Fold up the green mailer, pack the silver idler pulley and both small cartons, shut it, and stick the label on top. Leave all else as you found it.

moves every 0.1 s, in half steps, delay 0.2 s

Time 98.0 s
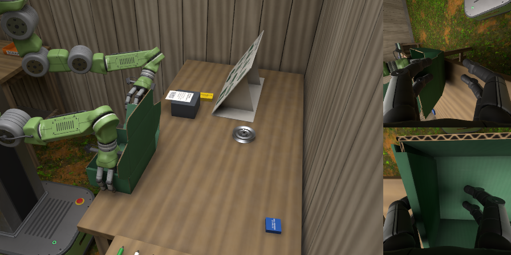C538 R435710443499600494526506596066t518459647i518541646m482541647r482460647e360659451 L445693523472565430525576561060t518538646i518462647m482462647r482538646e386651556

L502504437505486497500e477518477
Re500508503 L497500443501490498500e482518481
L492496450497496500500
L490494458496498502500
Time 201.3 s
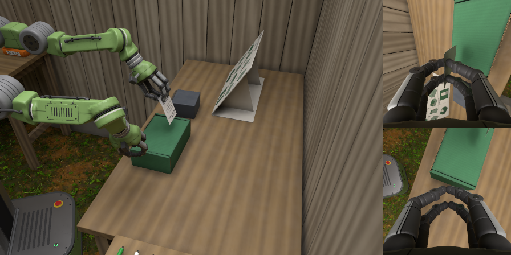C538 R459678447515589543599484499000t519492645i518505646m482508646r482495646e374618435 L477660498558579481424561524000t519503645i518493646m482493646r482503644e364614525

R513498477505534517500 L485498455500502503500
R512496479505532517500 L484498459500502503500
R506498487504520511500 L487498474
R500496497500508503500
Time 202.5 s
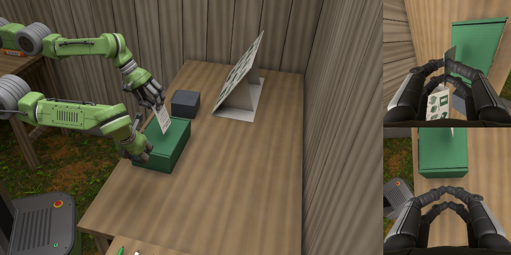C538 R463679442514589543595500469000t519492645i518505646m482508646r482495646e379618433 L473662486556580481424559525000t519503645i518493646m482493646r482503644e363614521

R516502541 L480546509496500489500
R514502540 L475544508496500489500
R516502538 L475542508497500490500
R517502537 L477542507497500490500
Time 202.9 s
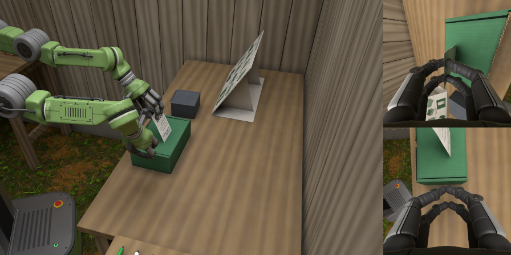C538 R467679450514589543595500469000t519492645i518505646m482509646r482496646e382617435 L471673488561576480427565524000t518505646i518493646m482493646r482505645e357622523

R517500539 L477540507496500489500
R516502538 L475542508496500489500
R514502540 L475542508496500489500i500524485
R516500538 L475542508497500490500
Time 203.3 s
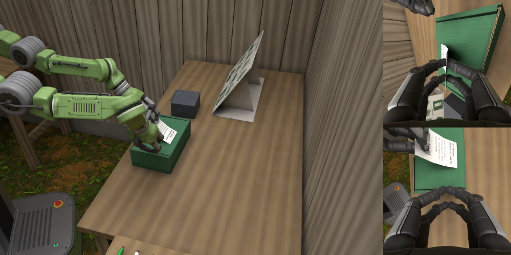C538 R471680457514589543595500469000t519492645i518505646m482509646r482496646e386617438 L467681489566571478432570522000t518505646i518494646m482494646r482505645e350630525

R520504555 L481532508498500493500
R528510577 L489514504498500496500
R535514594
R534518599
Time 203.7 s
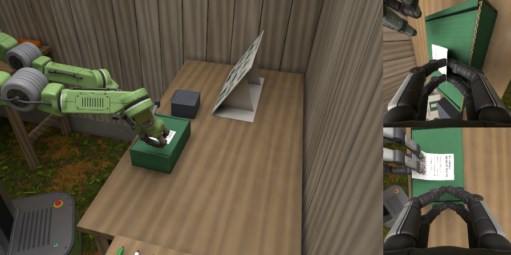C538 R476682467514589543595500469000t519492645i518505646m482509646r482496646e391615443 L463689490570567477436574521000t518505646i518494646m482494646r482505645e345634527

R528522584
R515528558
R506532531
R500532513
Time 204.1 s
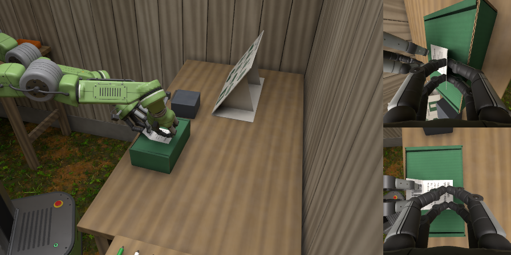C538 R483686485513589543595500469000t519492645i518505646m482509646r482496646e399613451 L463689490571567477436574521000t518505646i518494646m482494646r482505645e345635527

R498526503 Lt500493497i500513494m500511495r500491496
Rm500498500 L499496502t501500500i500501500m500500501r500499500
Lt500501500i500499500m500499500r500501500
Lt500502500i500498500m500498500r500501500
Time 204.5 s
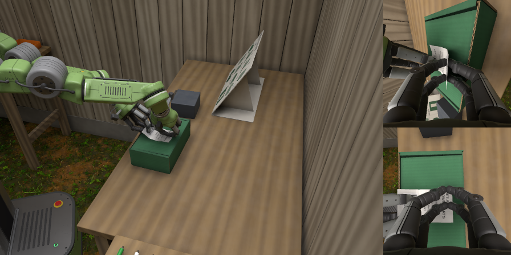C538 R484689487515589543595499469000t519492645i518505646m482507644r482495644e401613452 L463688490571567477437575521000t518505646i518494646m482494646r482505645e346634526

Rr500503500 L500500500t500502499i500498499m500498499r500502499
Lt500503499i500497499m500497499r500503499
Ri500496498 Lt500509500i500492500m500492500r500509500
Rm500499500 Lt500511500i500493501m500493501r500511501
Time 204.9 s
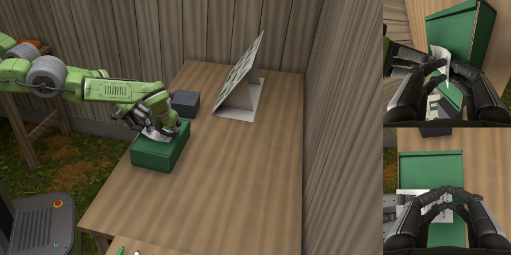C538 R484689487515589542595499469000t519492645i518505646m482507644r482495644e401613452 L463688491571567477437574521000t518508646i518492646m482491646r482507645e346634526

Lt500510500r500511501
Lt500507500r500509501
Rr500503500
Lt500498500i500504499m500504499r500499500
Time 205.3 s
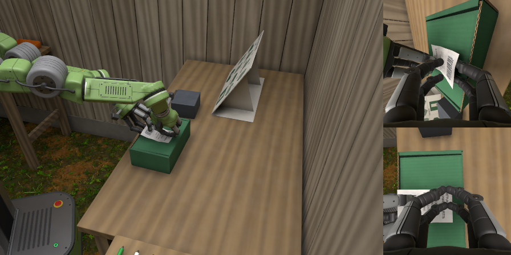C538 R484689487515589542595499469000t519492645i518505646m482507644r482494644e401613452 L463688490571567477437575520018t518518646i518485646m482485646r482516646e346634526

Lt500490497i500512495m500513495r500488496
Rm500500501 Lt500484494i500520491m500521491r500480492
Lt500486494i500519491m500519491r500480491
L496500502500494503500t500495499i500507498m500507498r500492497
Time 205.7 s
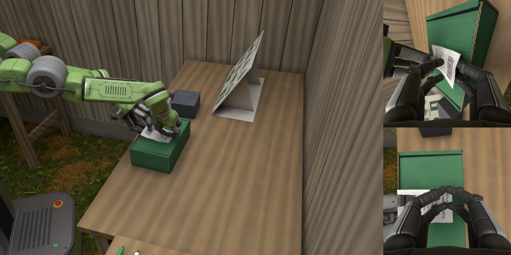C538 R484689488515589542595499469000t519492645i518505646m482507644r482494644e401613452 L463688490571567477437574521007t518514645i518491644m482491644r482512645e346634526

L490500503500480503500t500500501i500501501m500502500r500496499
Ri500497499 L488498503502472504500t500502502i500498502m500500501r500499500
L483498505501468506500t500503502i500497502m500498501r500501500
L478494508502474504500t500504502i500496502m500497501r500502500
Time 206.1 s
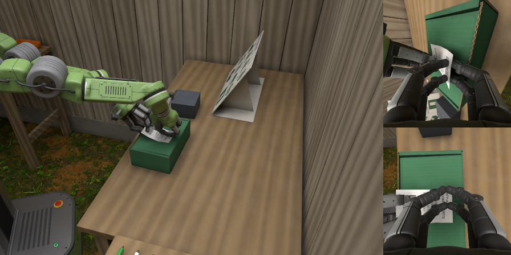C538 R484689488515589542595499469000t519492645i518505646m482507644r482494644e401613452 L462688490572568482434574515000t518510644i518496643m482495643r482508645e345634525

Rr500503500 L469494513i500495502m500496501r500503499
L461494517502494501500t500502500m500496501r500503499
L458494518i500496501m500496501r500503499
Rr500503501 L464496513t500499500i500500501m500500501r500500499
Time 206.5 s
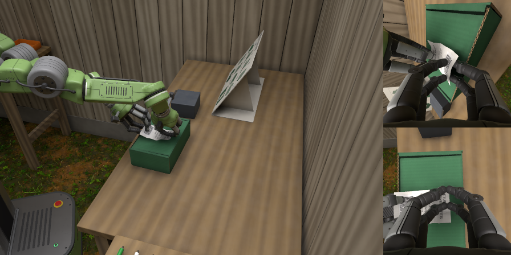C538 R484689488515589543595500469000t519492645i518505646m482506644r482493644e401613452 L459688492572569492431572507006t518514646i518492645m482492645r482511647e341634524

Rm500501501 L483496505
Rm500501501 Lm500501501r500500501
Rr500501501
Lt500501500i500499500
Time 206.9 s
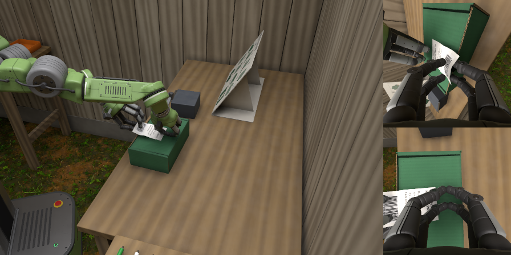C538 R484689488515589543595499469000t519492645i518505646m482507644r482495644e401613452 L453687494572569493431572506007t518513646i518490646m482490646r482511645e337636526

Li500499500
Rm500501501
L504502501
L504504501
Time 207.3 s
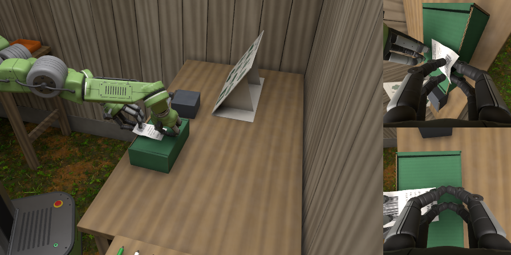C538 R484689488515589543595499469000t519492645i518505646m482507644r482495644e401613452 L453687494572569493431572506008t518514646i518490646m482490646r482512647e337635526

Rm500501501r500500501
L500502500
Rm500502501
R491520498
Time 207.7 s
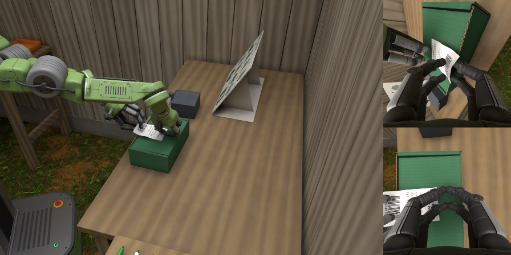C538 R484689488515589543595499469000t519492645i518505646m482507643r482495644e401613452 L454687494572569493431572506008t518514646i518490646m482490646r482512647e338635526

R493504497i500496498e494512498 L500500500500502500500
R492488494r500499501e491516495 L502500501500506500500r500499500
R487482469502498501500e478530483 L502500501500510500500t500494498i500508497m500509497r500491497
R476482440e468538469 L500498500500510500500t500488495i500517492m500517492r500482492
R464490420m500498500r500502500e464538461 L497498500500510500500t500484493i500523488m500523488r500477488
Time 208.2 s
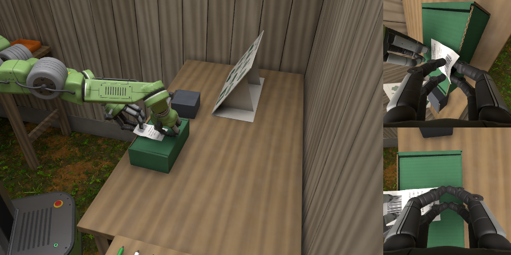C538 R483688487514589543595500469000t519492645i518505646m482510645r482495645e399616451 L455688494571570491431572508008t518514646i518490646m482490646r482512646e337636526

R464492420m500497500r500503500 L497496500498508499500t500490496i500514493m500516491r500484492
R473508440m500496500r500504500 L496500502498508499500m500516491
R486520466 L498502503500510500500t500492496i500513493m500517491
R494520488 Lt500491495i500514492r500484492
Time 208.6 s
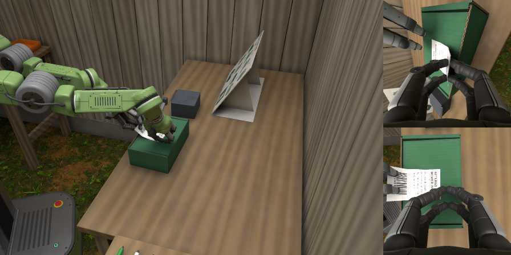C538 R478687472514589543595500469000t519492645i518505646m482509645r482495645e391623443 L455687493571569487432572512000t519508644i518496644m482495644r482507644e337635527

R497508498 L500498503m500517491
L507484501499502502500t500490495i500516491m500518490r500483491
L517468498500502503500r500482491
L525456497501504506500
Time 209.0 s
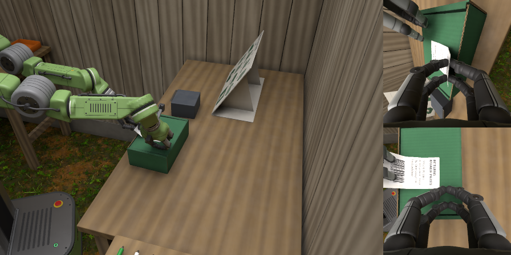C538 R477689469514589543595500469000t519492645i518505646m482508645r482495646e391623443 L455688493570570484432572515000t519508644i518496644m482496644r482507644e338635527

L528452494502504507500r500483491
L529448495502502507500
L527444496501502508500t499490495
L526444493501502508500
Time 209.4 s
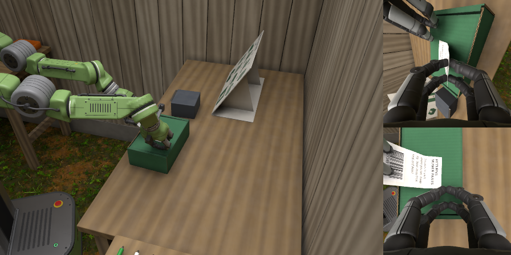C538 R477689469514589543595500470000t519492645i518505646m482508645r482495646e391623443 L460679492567572484430569517000t519508644i518497644m482496644r482507644e345630526

L530444491503504510500
Ri500497498 L544438484503508512500
Rm500498499 L556432478503510515500
Ri500497499 L542448482504508511500
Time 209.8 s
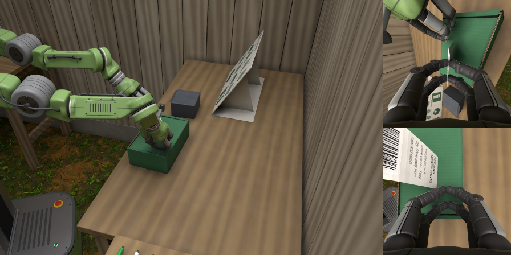C538 R477689469514589543595500469000t519492645i518505646m482508645r482495646e391623443 L466668491562577483426564520000t518508644i518497643m482496644r482507644e355620523

L516478492
hold
hold
hold
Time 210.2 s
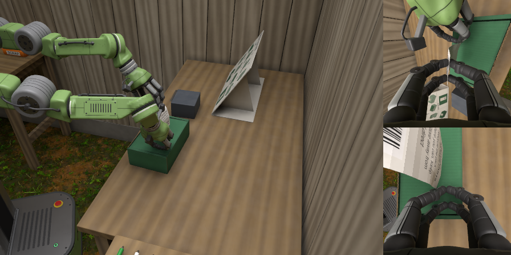C538 R477689469514589543595500469000t519492645i518505646m482508645r482495646e391623443 L473660488556581482423559525000t518508644i518497643m482496644r482507644e364612521

hold
L497498500
L496498502
L496498502
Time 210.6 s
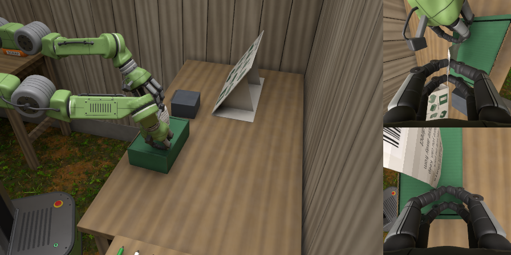C538 R477689469514589543595500469000t519492645i518505646m482508645r482495646e391623443 L473660488556581482423559525000t518508644i518497643m482496644r482507644e363612521

hold
hold
L497498500
R493502497
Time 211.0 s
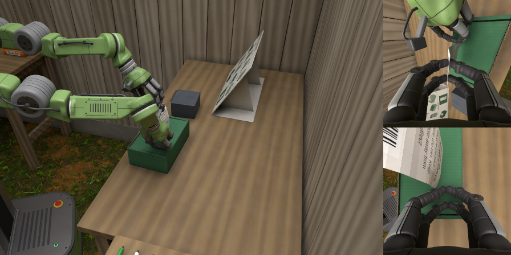C538 R477689469514589543595500469000t519492645i518505646m482508645r482495646e391623443 L473660488556581482423559524000t518508644i518497643m482496644r482507644e363612521

R487492484500504500500
R482482475 Lm500519489r500483492
R480468471i500496498m500497499
R483468476
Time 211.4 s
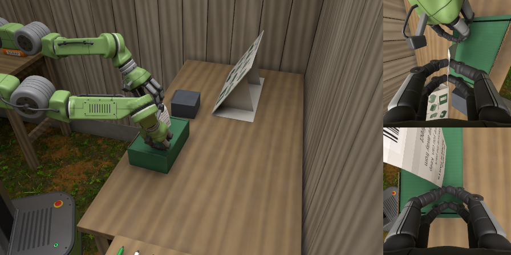C538 R476688467515589543595500468000t519492645i518505646m482509645r482495646e389624441 L473660488556581482423559525000t518508644i518497643m482496644r482507644e363612521

R489480488
hold
hold
hold
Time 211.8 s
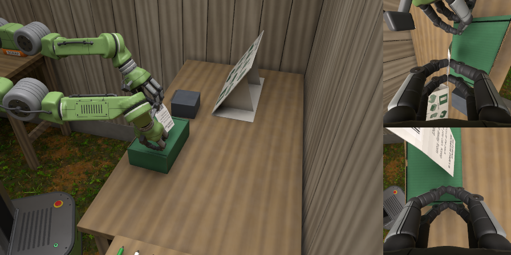C538 R473684463515589543595500468000t519492645i518505646m482509645r482495646e387624440 L473660488556581482423559525000t518508644i518497643m482496644r482507645e363612521

R499498502500502500500
L496500502
R496496502m500496499 L492522501500502497500
R495496503 L486548502497506495500
